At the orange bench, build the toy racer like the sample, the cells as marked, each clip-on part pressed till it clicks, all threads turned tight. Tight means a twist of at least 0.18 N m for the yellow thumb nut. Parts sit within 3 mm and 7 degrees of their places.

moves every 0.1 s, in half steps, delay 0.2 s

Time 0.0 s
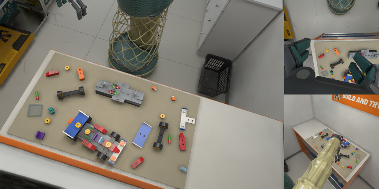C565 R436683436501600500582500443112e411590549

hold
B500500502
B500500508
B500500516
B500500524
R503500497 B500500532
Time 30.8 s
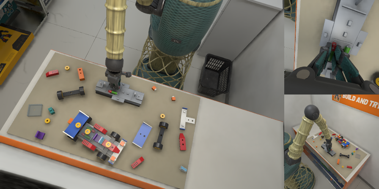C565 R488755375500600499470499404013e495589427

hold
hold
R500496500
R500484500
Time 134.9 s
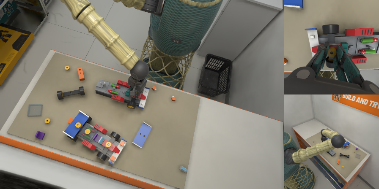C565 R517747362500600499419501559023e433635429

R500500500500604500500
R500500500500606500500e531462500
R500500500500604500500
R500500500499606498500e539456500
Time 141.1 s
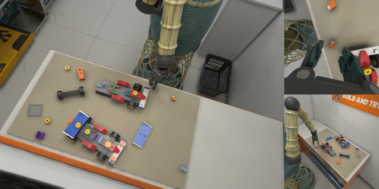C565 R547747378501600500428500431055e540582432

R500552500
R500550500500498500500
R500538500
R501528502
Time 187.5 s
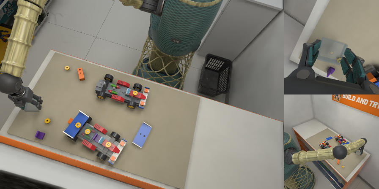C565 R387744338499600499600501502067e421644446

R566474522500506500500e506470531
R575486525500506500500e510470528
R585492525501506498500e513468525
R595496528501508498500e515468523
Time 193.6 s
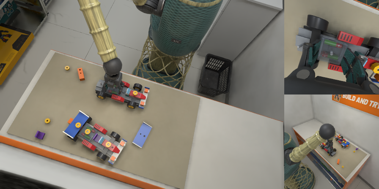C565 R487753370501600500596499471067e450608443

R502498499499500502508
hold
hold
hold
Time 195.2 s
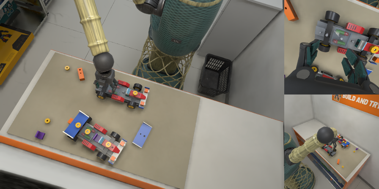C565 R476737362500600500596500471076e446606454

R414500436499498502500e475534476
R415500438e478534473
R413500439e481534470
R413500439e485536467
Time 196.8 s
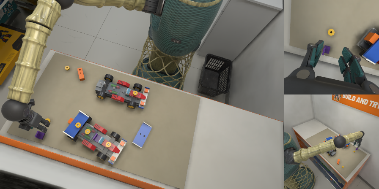C565 R400743308501600501596499474056e433646419

R486508487
hold
hold
hold
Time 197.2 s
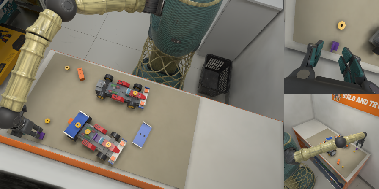C565 R393747304500600501597500474056e435655411

hold
hold
R502508499500500500465e494510502
R503520497
R503534497498498501500
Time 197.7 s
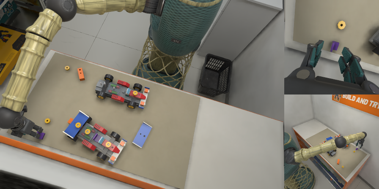C565 R393747303500600500597500474056e435655411

R505542497
R504538501
R502530501
R500522500
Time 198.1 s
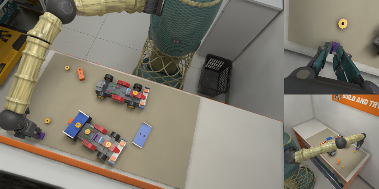C565 R394753303500600500597500475021e434658410

R502514499
R502506499
hold
hold
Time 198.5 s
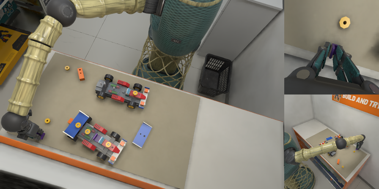C565 R394760303500600499597500475021e433661409

R502498501500500500480
hold
hold
hold
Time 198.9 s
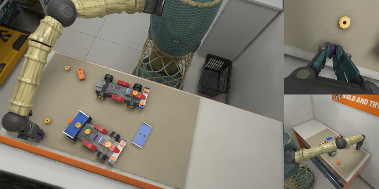C565 R394760303500600499597500475019e433661409

hold
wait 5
R502482501
R502462501
R505438503
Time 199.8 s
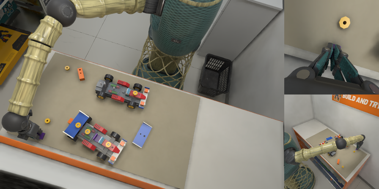C565 R394760303500600499597500475006e433661409

R512424505e503464518
R519420509e500458525
R525430516
R535442522502502499500
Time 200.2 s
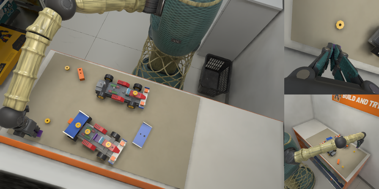C565 R396746304500600499597500475006e434654412

R547452527
R557460534
R565470540
R577482546e497456551
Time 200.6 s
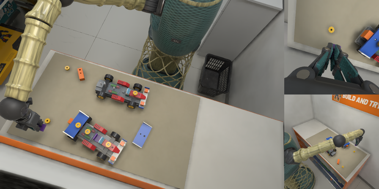C565 R404734309499600500597501474006e435643419

R585492547
R586498551
R589498555499502498500
R591498554
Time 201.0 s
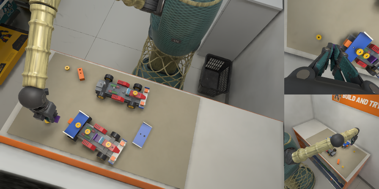C565 R421731319499600499597501474006e435632430

R589498553e508466537
R589500553e509470535
R589500553e513468532
R587498553e516468527
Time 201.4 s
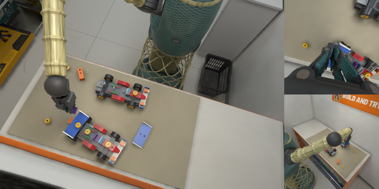C565 R440731331499600499596500473006e437623440

R589498553e519466524
R589500553501502498500e522468521
R588500551e524468518
R587498553e525468516
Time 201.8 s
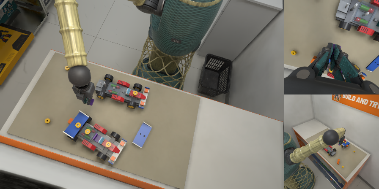C565 R459731343499600499596500473006e441615446

R589498553e527468515
R589498553e530470513
R588500551e532470510
R581502548500502500500e530472504
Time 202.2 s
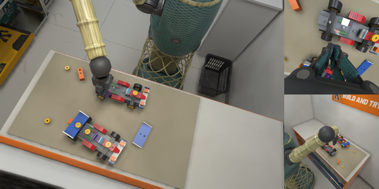C565 R479731355500600499596500472006e447607450

R574510544e529476498
R554528531e522488482
R532546518501500498500e514502469
R512548507
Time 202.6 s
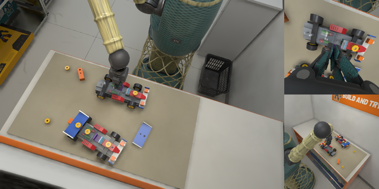C565 R495732366499600499596501471006e454600451

R504540501
R502518499
hold
R500500500
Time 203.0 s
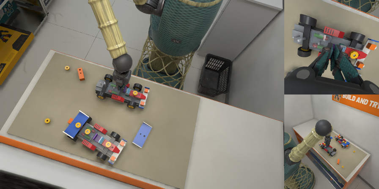C565 R498741367500600500596500471006e457601445

hold
hold
hold
R500502500
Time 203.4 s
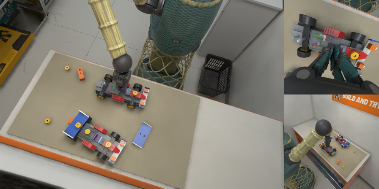C565 R498742367500600500596500471006e457601444

R499506498500502500500
R499510498
R500510500
R502510499
R502510499
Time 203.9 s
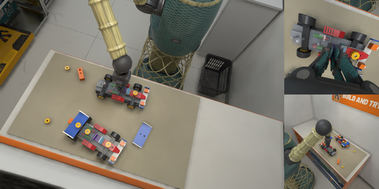C565 R498743367500600500596500471006e458601443

R500510500
R500510500
R502510499
R502510501
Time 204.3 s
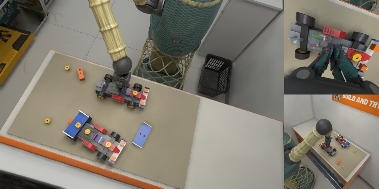C565 R498746367500600500596500471006e458602441

R501510502e494508493
R500510500e492508492
R500510500e497506490
R502510499e502504491
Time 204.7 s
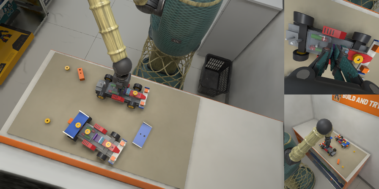C565 R498748367500600500596500471006e458603439

R502508499e504504493
R500506500e502502493
R500508500e502502493
R502508499e502502493
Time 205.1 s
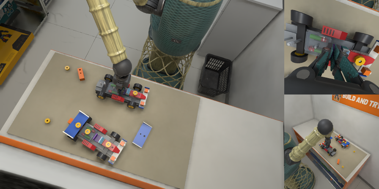C565 R498750367500600500596500471006e458604437

R502506499e502504493
R500506500e500502494
R500508500e500504494
Re503504495
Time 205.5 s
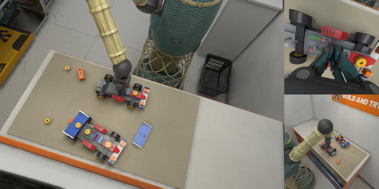C565 R498751367500600500596500471006e458604436

hold
hold
hold
R500504500
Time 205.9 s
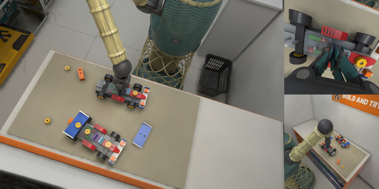C565 R498752367500600500596500471006e458604436

R500502500502500499510
R500502500502500499508
R502500499500500500500
R502500499
hold
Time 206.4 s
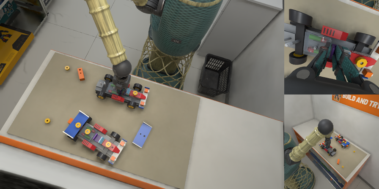C565 R498752367500600500596500471014e458604436

hold
hold
hold
R500484500
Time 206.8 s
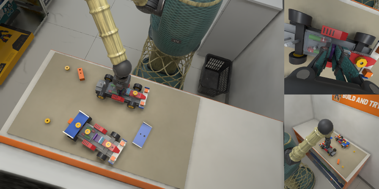C565 R498752367500600500596500471014e458604436

R500466500
R498444501500496500500
R493432498500490500500e477492554
R478440489500486500500e467504548
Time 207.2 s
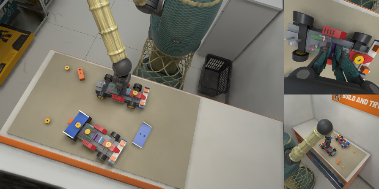C565 R498748367500600500596500470014e458603439

R462458481500484500500e464514537
R443480472500482500500e458528522
R424492465500478500540e452538513
R413498461501474502540e448544508
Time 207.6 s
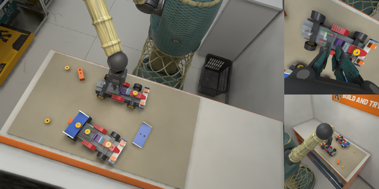C565 R493736365501600500598499480014e452603450

R410502458501474502540e452546505
R410502458500474500500e457546503
R407500457501474502500e461544500
R410500458499474502500
